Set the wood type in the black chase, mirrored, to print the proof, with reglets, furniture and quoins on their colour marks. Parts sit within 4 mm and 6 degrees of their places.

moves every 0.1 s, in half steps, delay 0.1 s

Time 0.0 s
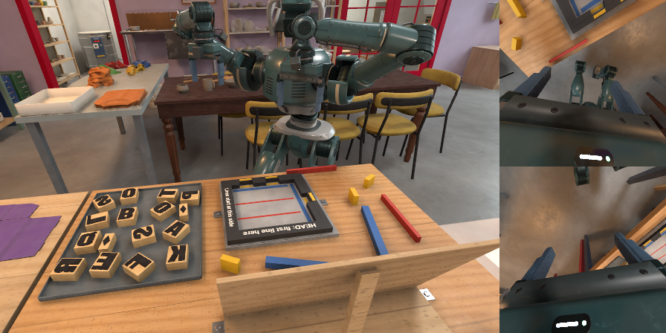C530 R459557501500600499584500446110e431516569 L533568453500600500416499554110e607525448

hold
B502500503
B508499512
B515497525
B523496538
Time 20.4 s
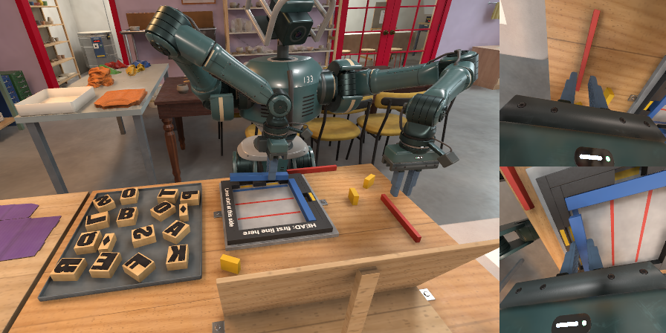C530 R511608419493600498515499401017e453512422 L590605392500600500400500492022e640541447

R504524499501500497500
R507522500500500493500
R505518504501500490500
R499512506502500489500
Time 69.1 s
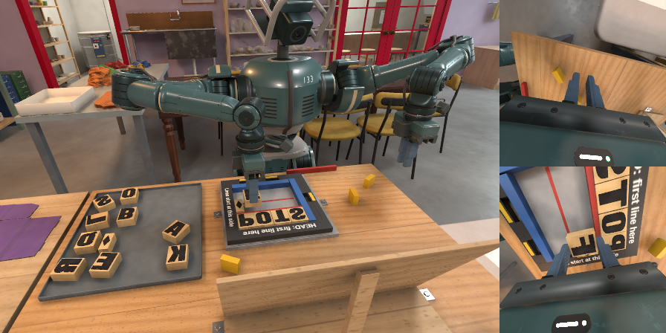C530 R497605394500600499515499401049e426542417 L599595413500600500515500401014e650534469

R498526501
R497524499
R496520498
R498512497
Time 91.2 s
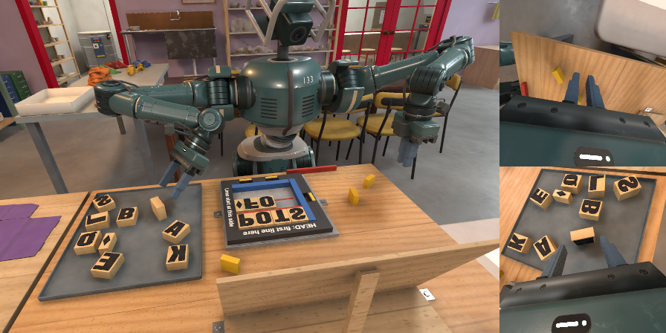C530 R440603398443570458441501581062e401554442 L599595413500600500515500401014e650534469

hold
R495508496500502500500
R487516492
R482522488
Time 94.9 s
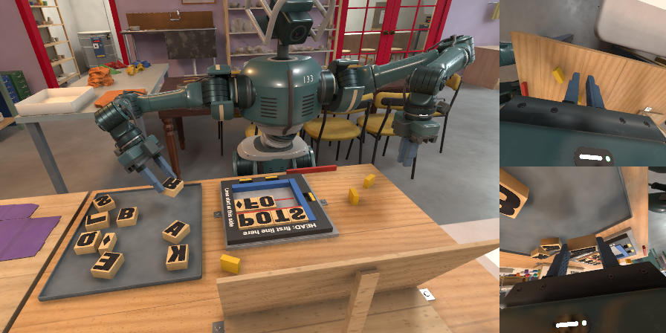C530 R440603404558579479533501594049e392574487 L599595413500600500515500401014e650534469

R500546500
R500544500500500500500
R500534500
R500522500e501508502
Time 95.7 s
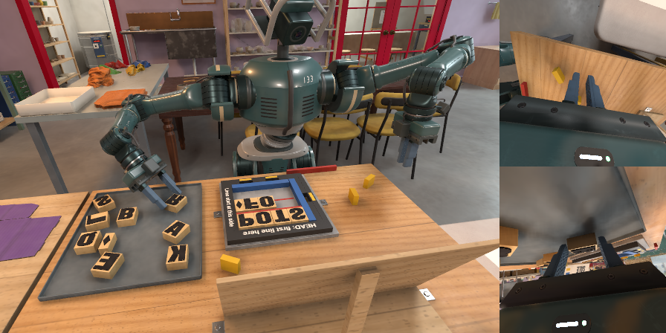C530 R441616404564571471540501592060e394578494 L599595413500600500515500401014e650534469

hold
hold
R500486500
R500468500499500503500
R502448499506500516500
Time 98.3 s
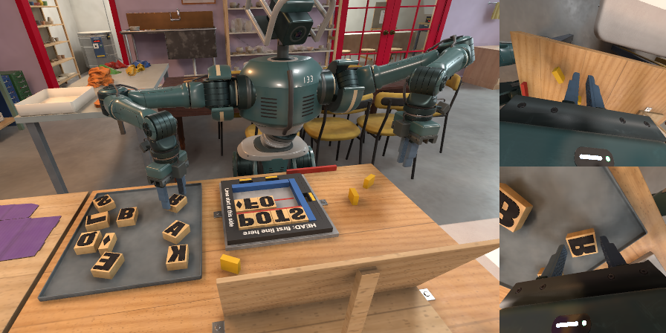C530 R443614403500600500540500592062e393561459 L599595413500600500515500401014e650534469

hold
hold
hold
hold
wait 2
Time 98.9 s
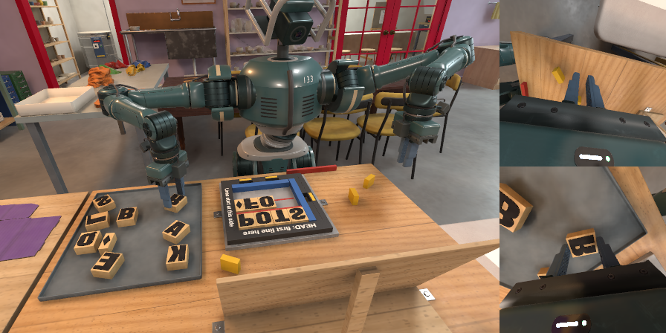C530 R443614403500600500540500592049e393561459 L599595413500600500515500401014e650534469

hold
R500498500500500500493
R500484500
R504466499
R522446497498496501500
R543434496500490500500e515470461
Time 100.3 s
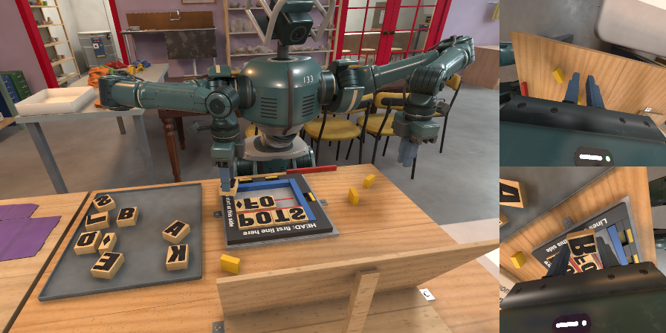C530 R481600400499600500513501599049e412546428 L599595413500600500515500401014e650534469

R607502491499476498500
R604502491499478498500e589482446
R595508492500480500500
R582514493500482500500
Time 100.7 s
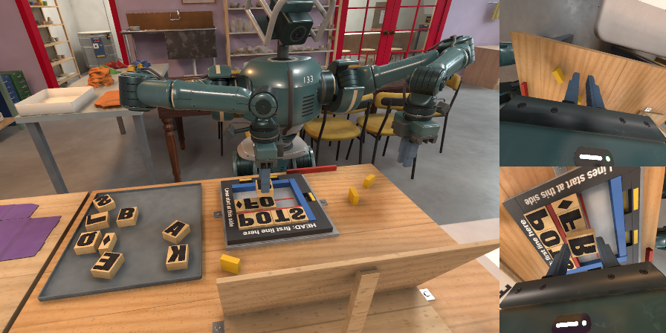C530 R505600398499600499495501600049e432542414 L599595413500600500515500401014e650534469

R555520497499488498500
R528520498501494497500
R507512500
R500504500
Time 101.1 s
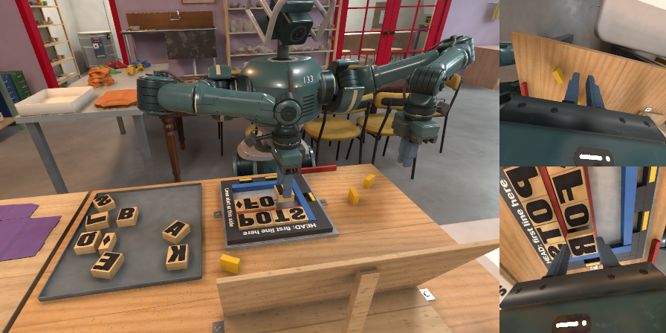C530 R518604397500600499485501599049e444543408 L599595413500600500515500401014e650534469

hold
hold
R499504498498500501500
R499508498
R497514499
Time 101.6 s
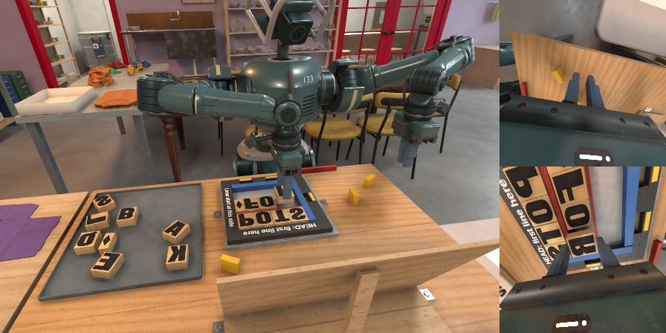C530 R518605397500600499485501599049e444543408 L599595413500600500515500401014e650534469

R498520501
R498522501
R499520498
R496518498
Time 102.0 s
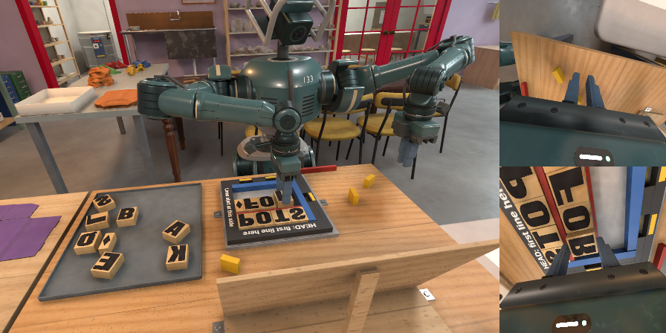C530 R517609397499600499485501599049e444545408 L599595413500600500515500401014e650534469

R496514498
R499508498
R500504500500500500510
R500502500500500500503
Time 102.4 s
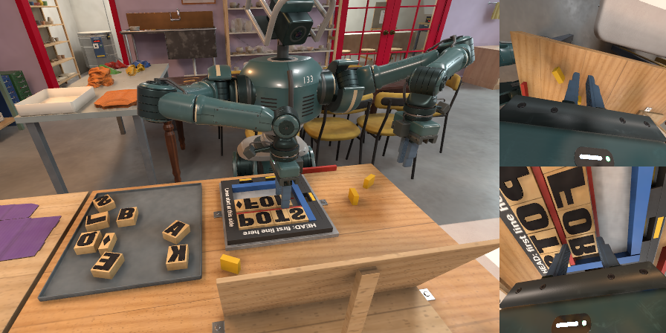C530 R517612397499600499485501599049e443547407 L599595413500600500515500401014e650534469

hold
hold
hold
hold
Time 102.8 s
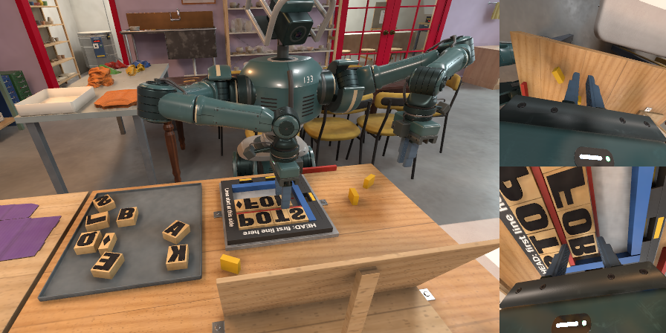C530 R517612397499600499485501599052e443547407 L599595413500600500515500401014e650534469

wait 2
R500484500
R493468497
R469458489
R440456482500502500504
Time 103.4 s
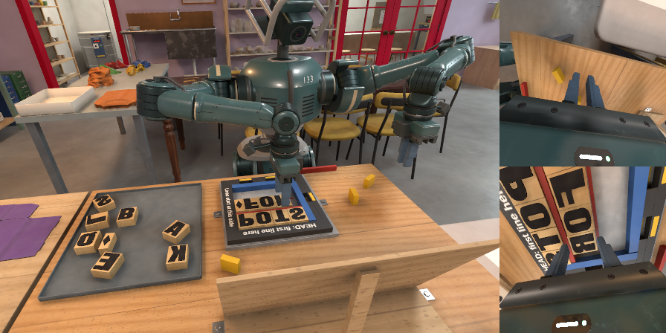C530 R516609396500600499485501599052e443545408 L600595413500600500515500401014e650534469

R417468476
R405486472
R401496470
R401500470501502502500e433506547
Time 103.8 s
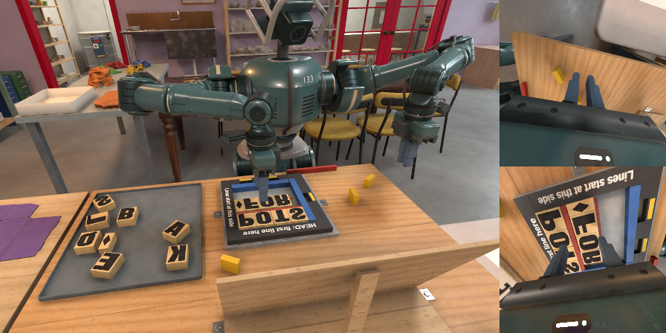C530 R500602392500600499486501599056e428545415 L599595413500600500515500401014e650534469

R401500470
R399500471500502500500
R399500471
R401500470
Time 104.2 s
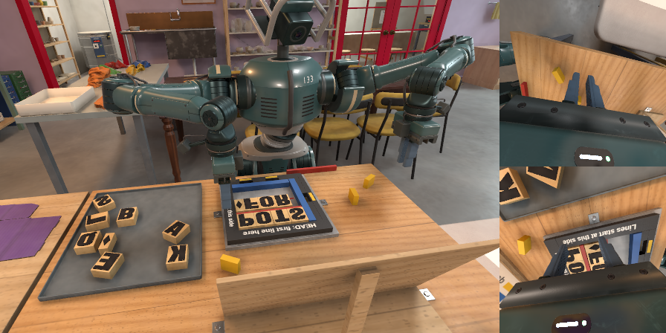C530 R480602386500600499487501599056e414547426 L599595413500600500515500401014e650534469

R401500470499502503500
R400500468
R401500470500502500500
R401500470
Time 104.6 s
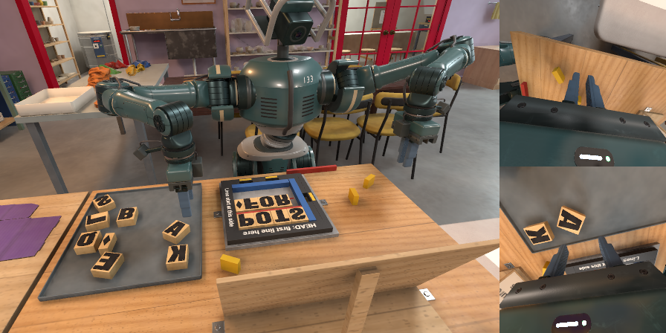C530 R455602379499600499488500599056e406551435 L599595413500600500515500401014e650534469

R400500468498502501500
R400500468e489498519
R401500470e493498512
R401502470500502500500
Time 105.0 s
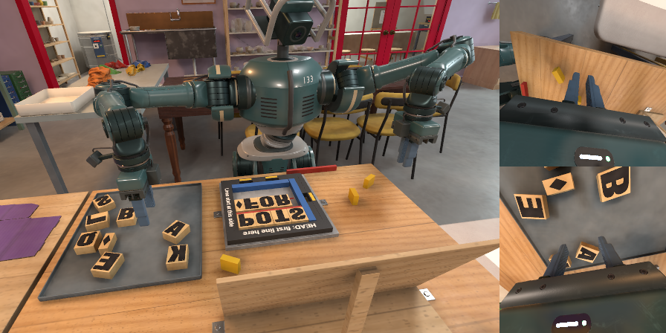C530 R433602372500600499489501599056e402553440 L599595413500600500515500401014e650534469

R410510473
R424518476499502503500
R451522484
R477522494
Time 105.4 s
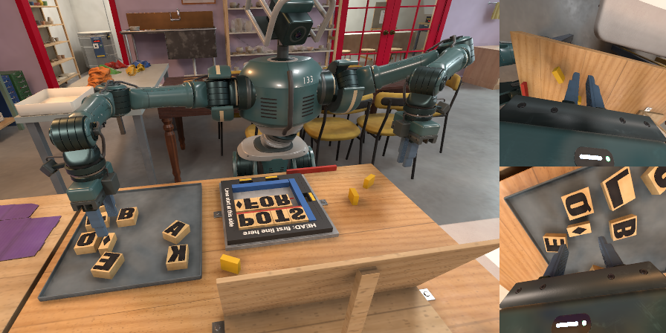C530 R414604367500600500491500600056e401554441 L599595413500600500515500401014e650534469

R493512497
R499504498
hold
hold
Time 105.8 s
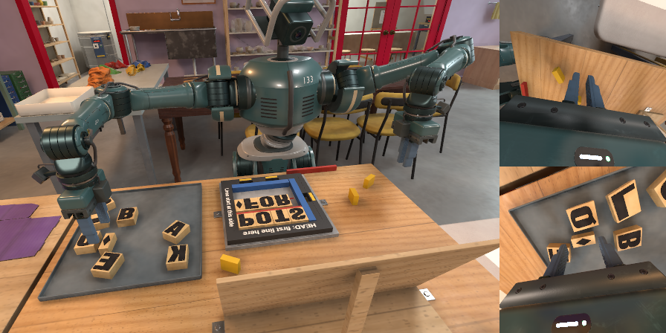C530 R411607366499600500491500600056e402555440 L599595413500600500515500401014e650534469

R500512500
R502524499
R500530500
R503526501
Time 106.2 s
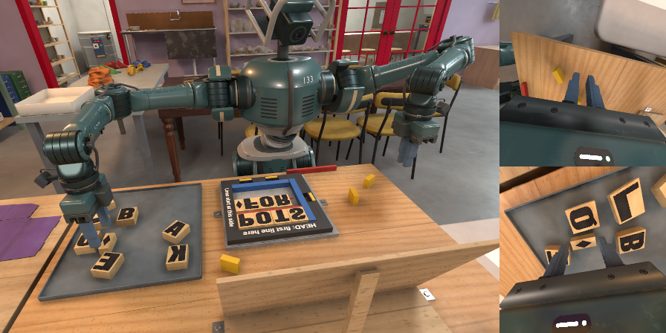C530 R411610366499600500491500600056e402556440 L599595413500600500515500401014e650534469

R501520502
R500512500499500498488
R500506500
hold
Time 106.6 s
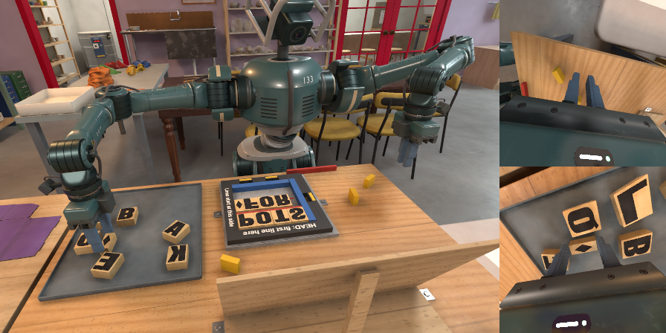C530 R411614366500600499491501600050e401557440 L599595413500600500515500401014e650534469

hold
R500500500
R500486500500500500493
R503468501500498500500
R521444506500484500500
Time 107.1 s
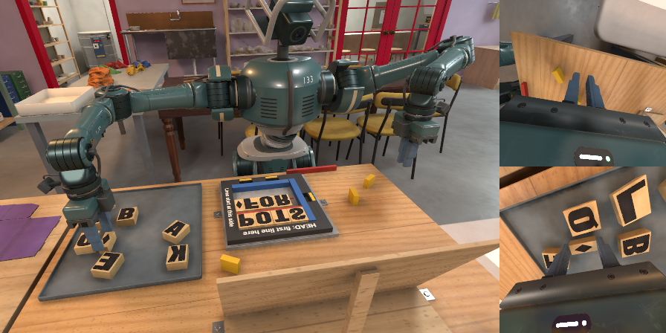C530 R411612366500600499491501600049e401557440 L599595413500600500515500401014e650534469

R544432512500464500500
R571448520501444502500e503480498
R593474527503428501500e503484498
R601490529502420499500
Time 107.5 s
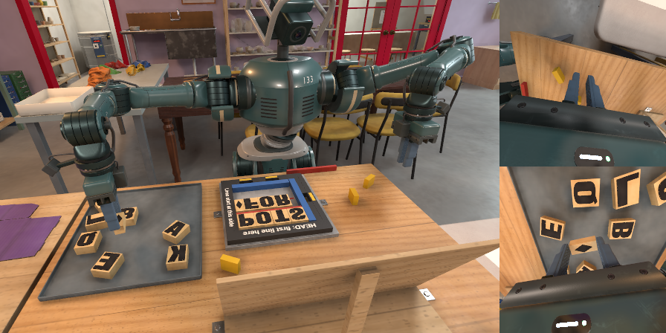C530 R423600369499600499460500591049e401554441 L599595413500600500515500401014e650534469

R601498529502420499500
R600502532502420499500
R600502532502420499500
R601500529499420498500
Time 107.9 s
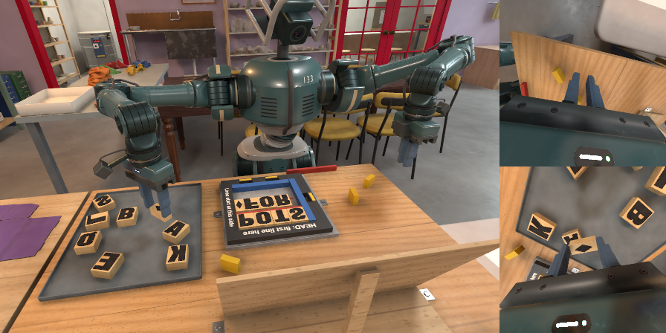C530 R445600375499600500414499551049e403552438 L599595413500600500515500401014e650534469

R601500529499420498500e525484469
R601500529502420499500
R599500530502420499500
R601500529500420500500
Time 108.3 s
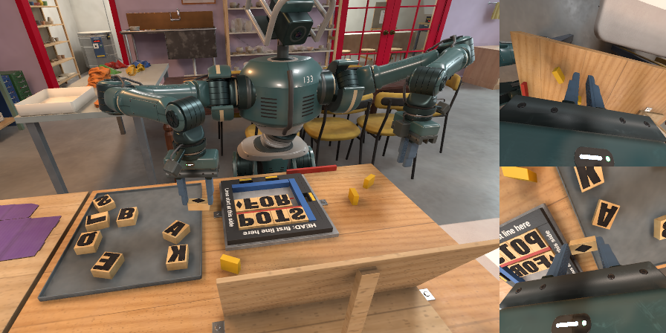C530 R467600382499600500400499493049e409550431 L599595413500600500515500401014e650534469

R601500529500420500500
R599500530502420499500
R599500530501420497500e557490455
R600500527499420498500e568484454
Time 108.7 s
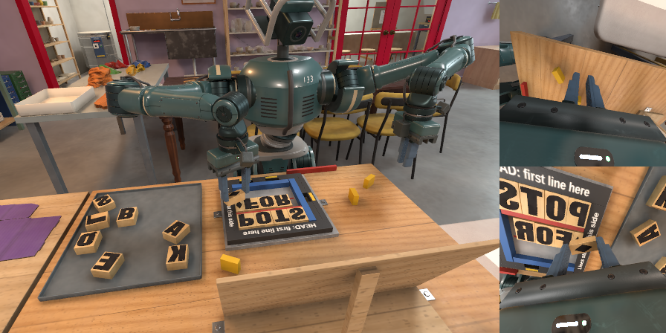C530 R489600388499600500423499437049e420548420 L599595413500600500515500401014e650534469

R600500527499420498500
R601500529500420500500
R598502528500420500500
R592508525502426499500
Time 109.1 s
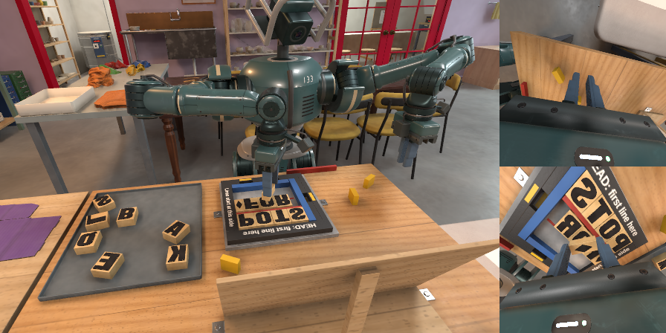C530 R511600394499600499473499404049e436546411 L599595413500600500515500401014e650534469

R579514522501436497500
R552518516499458498500
R526520509499480498500
R509514503500492500500
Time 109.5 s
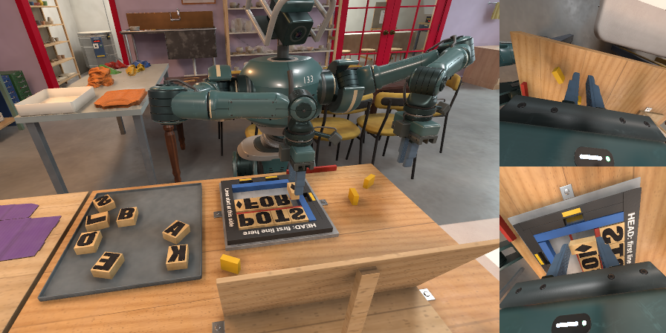C530 R526603398500600499513499401049e451547405 L600595413500600500515500401014e650534469

R502504499500498500500
R499500498
hold
hold
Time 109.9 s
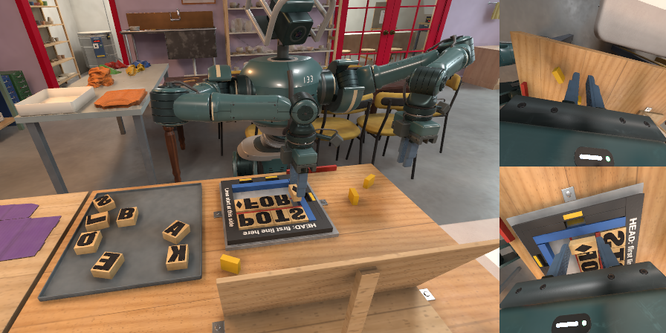C530 R527604398500600499515499401049e452548405 L599595413500600500515500401014e650534469

R498504501
R498508501
R498514501
R500520500
R500522500
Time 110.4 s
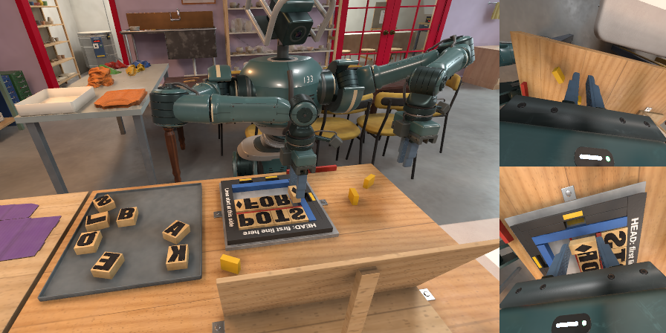C530 R526606399500600499515499401049e451549404 L599595413500600500515500401014e650534469

R502522499
R501518497
R501512497
R500508500
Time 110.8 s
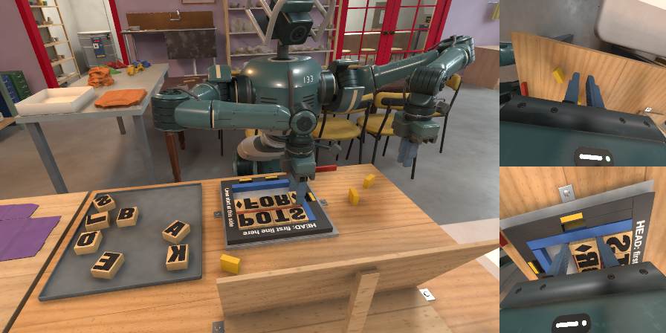C530 R526611398500600499515499401049e452552404 L599595413500600500515500401014e650534469

R500506500500500500510
R500502500500500500503
hold
hold
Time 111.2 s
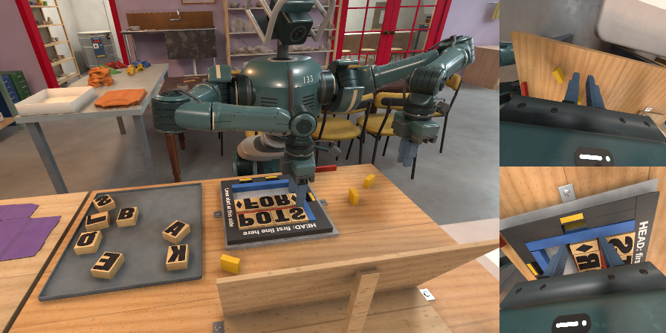C530 R526612399500600499515499401058e452552404 L599595413500600500515500401014e650534469

hold
hold
hold
hold
R500484500
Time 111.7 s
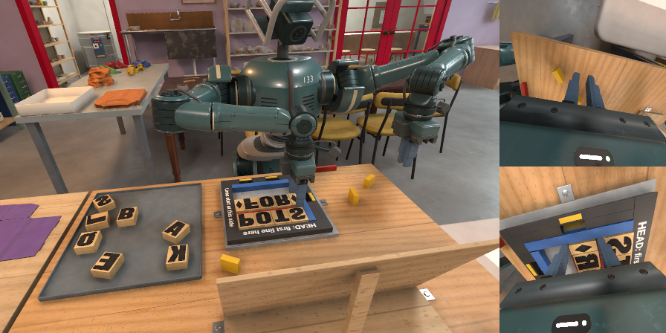C530 R526612398500600499515499401052e452552404 L599595413500600500515500401014e650534469

R502466503
R514448524e509466503
R527442552500500500470e526460502
R540458574e540466499
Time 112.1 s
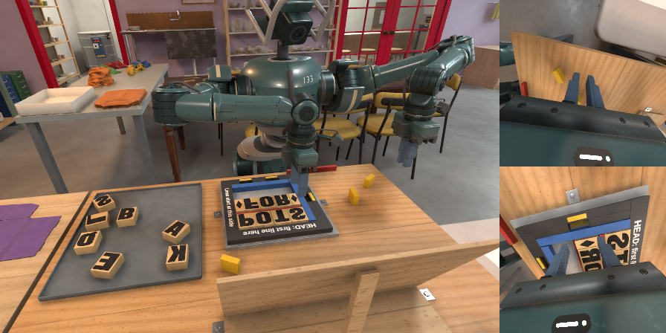C530 R528604402500600499515499401052e453548404 L599595413500600500515500401014e650534469

R546480587
R548494593
R549498595
R552500595
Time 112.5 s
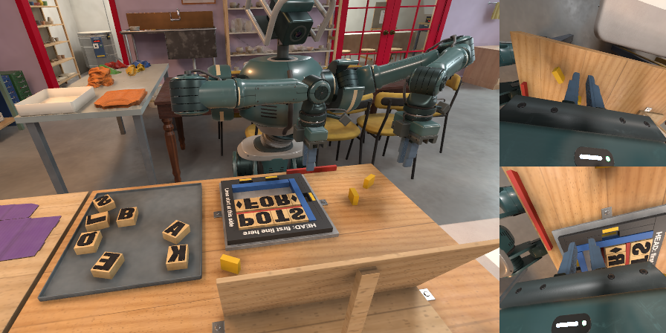C530 R539599421500600499515499401022e464542404 L599595413500600500515500401014e650534469

R551502594
R545508585
R539516573
R525522548
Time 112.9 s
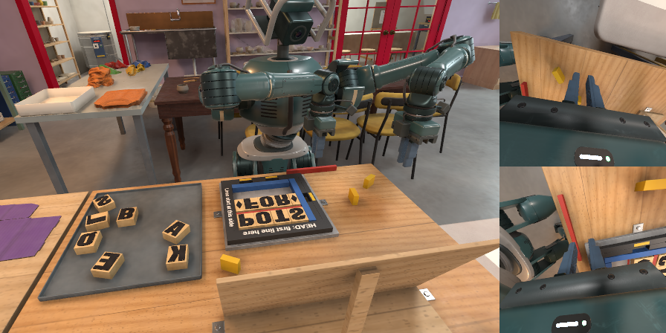C530 R549600441500600499515499401022e481540406 L599595413500600500515500401014e650534469

R513522523
R503514508
R501506502
hold
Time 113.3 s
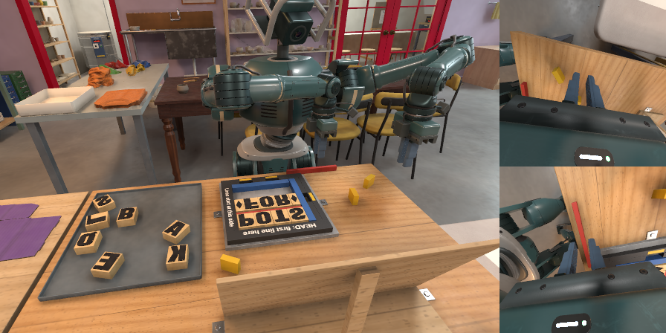C530 R552604445500600499515499401022e488541407 L599595413500600500515500401014e650534469

hold
R500512500
R500528500
R501540502
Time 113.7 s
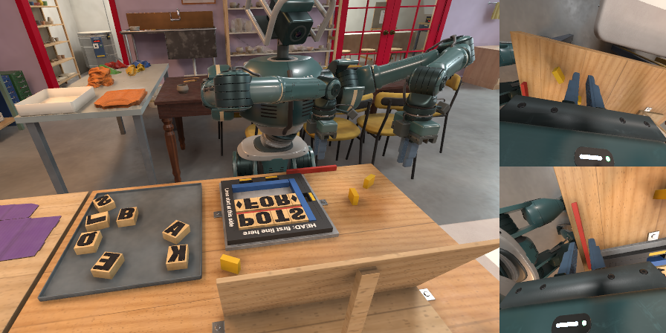C530 R552606445500600499515499401022e488542407 L599595413500600500515500401014e650534469

R499546503
R498542501
R500534500
R500522500
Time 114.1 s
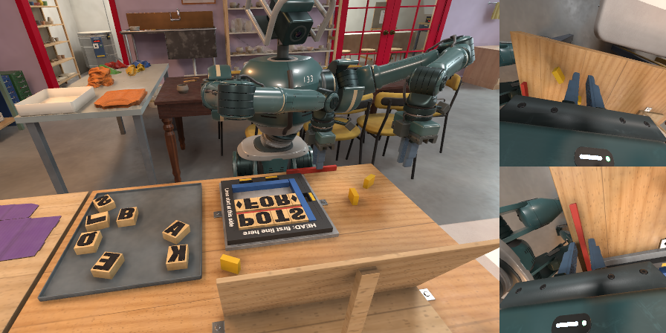C530 R552615446500600499515499401022e490546406 L599595413500600500515500401014e650534469

R501514502502500499500
hold
hold
R499500498500500500478
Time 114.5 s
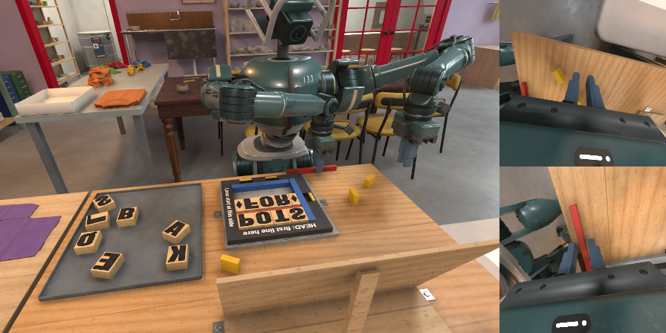C530 R552618446501600500515499401022e490548406 L599595413500600500515500401014e650534469

hold
R500500500
hold
R500498500
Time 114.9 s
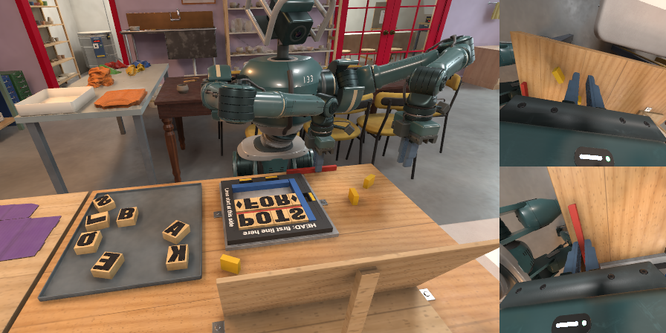C530 R552618446501600500515500401009e490548406 L599595413500600500515500401014e650534469

R500486500
R499470498
R491446489499500503500
R477432477
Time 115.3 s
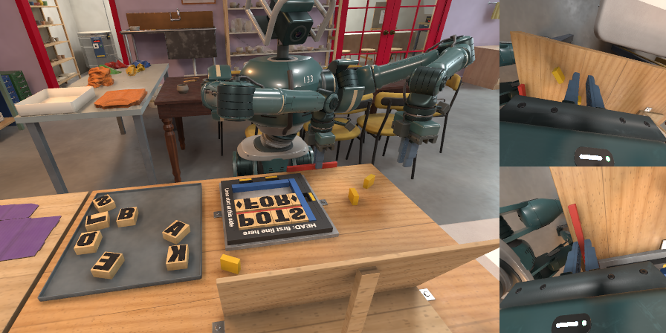C530 R552613445501600500515500401009e489546406 L599595413500600500515500401014e650534469

R455444458499500503500
R435464442499500503500
R427482433501500504500e407492494
R426494432499500506500
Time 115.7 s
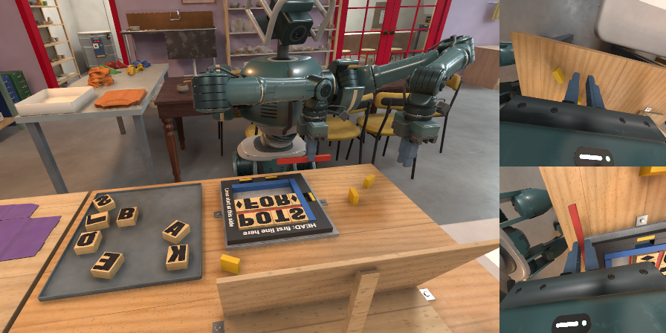C530 R541603435499600499515500401009e476541405 L599595413500600500515500401014e650534469

R426500432
R426502432498500504500
R426502432499500506500
R428502432499500506500
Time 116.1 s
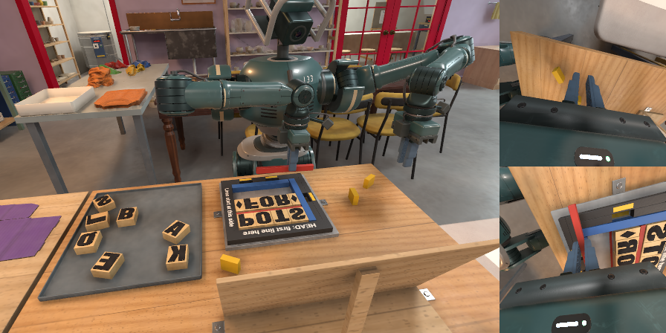C530 R524602420496600499515499401009e455542405 L599595413500600500515500401014e650534469

R435508438499500506500
R444516448
R463520467499500503500
R483518485
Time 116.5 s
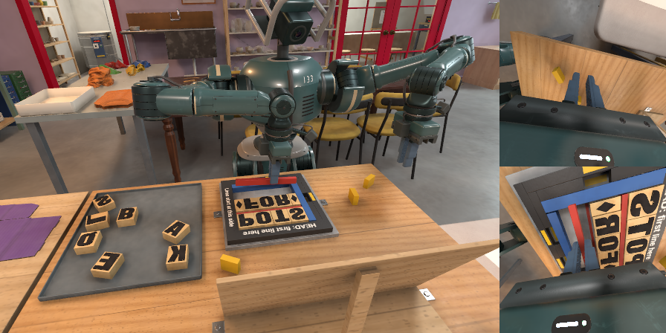C530 R510605408493600499515500401009e441546408 L599595413500600500515500401014e650534469

R495512496
hold
hold
hold
R502504499
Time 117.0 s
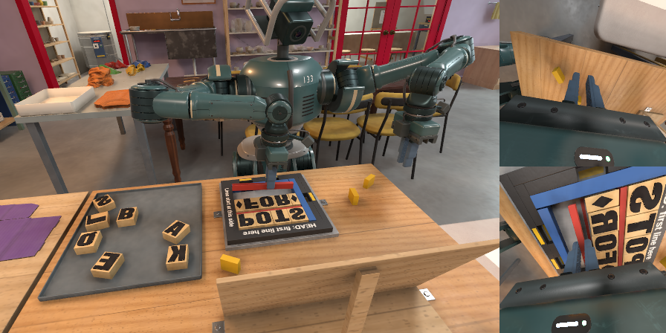C530 R509607407492600498515500401009e439548409 L599595413500600500515500401014e650534469

R503508501
R503516501
R504522502499500498500
R506524501499500496500
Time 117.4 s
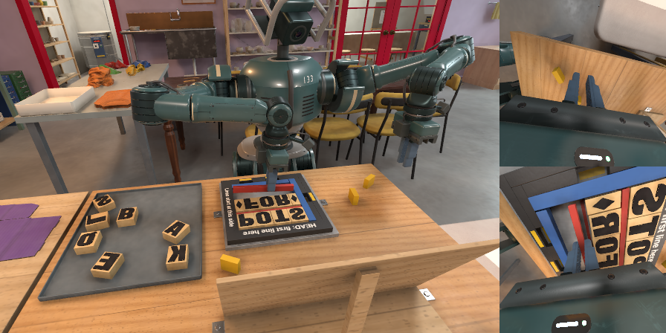C530 R510609407492600498515500401009e439549409 L599595413500600500515500401014e650534469

R506520501500500493500
R503516501501500490500
R500512500502500489500
R500508500
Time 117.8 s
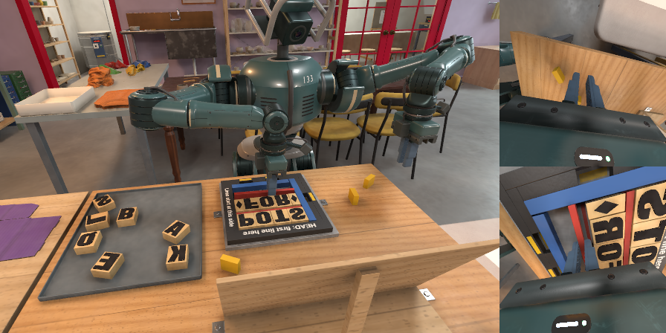C530 R510614407498600498515499401009e437552409 L599595413500600500515500401014e650534469

R500506500501500497510
R500504500500500500505
R500502500500500500500
hold
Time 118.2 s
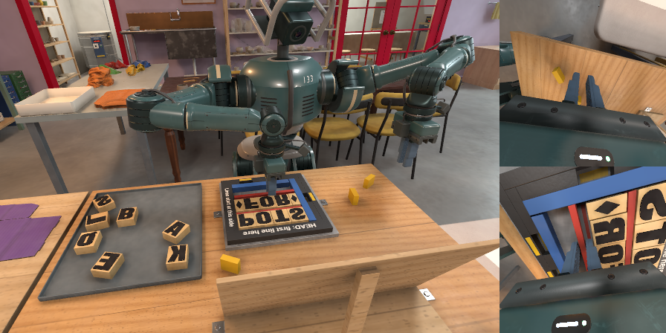C530 R510615407500600499515499401014e435553409 L599595413500600500515500401014e650534469

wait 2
R500482500e499484503
R497468502
R484474516
R470488527
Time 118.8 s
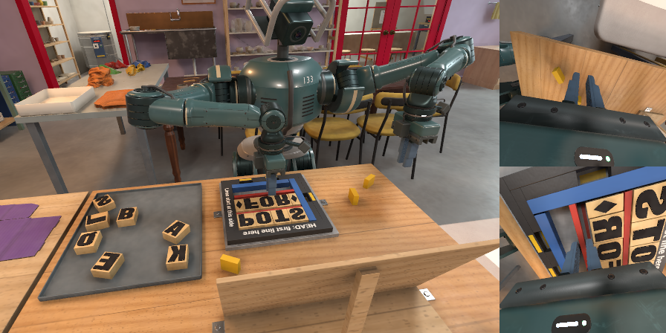C530 R510611407500600499515499401014e435551410 L599595413500600500515500401014e650534469

R472508523
R483522514
R494526502
R499522491
